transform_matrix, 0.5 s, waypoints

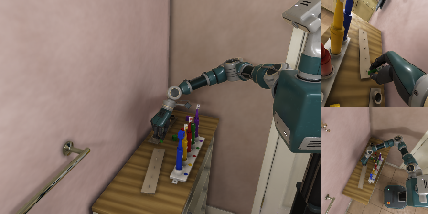R 506 -334 952, 0 0 -100, 63 78 -1, 5, tips 14 36 124, 24 54 125, 7 57 125, -10 40 58, -21 40 53. Base. Camera 489 792 1703, 2 -89 -46, -100 -3 1
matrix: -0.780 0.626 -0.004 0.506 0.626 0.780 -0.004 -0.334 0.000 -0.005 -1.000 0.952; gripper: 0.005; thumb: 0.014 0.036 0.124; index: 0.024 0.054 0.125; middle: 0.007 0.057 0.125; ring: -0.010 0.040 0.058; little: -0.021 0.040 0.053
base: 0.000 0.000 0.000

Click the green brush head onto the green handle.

matrix: -0.485 0.874 -0.002 0.454 0.874 0.485 0.005 -0.344 0.006 0.001 -1.000 0.996; gripper: 0.000; thumb: 0.017 0.054 0.117; index: 0.022 0.044 0.121; middle: 0.006 0.049 0.121; ring: -0.010 0.042 0.056; little: -0.021 0.041 0.051
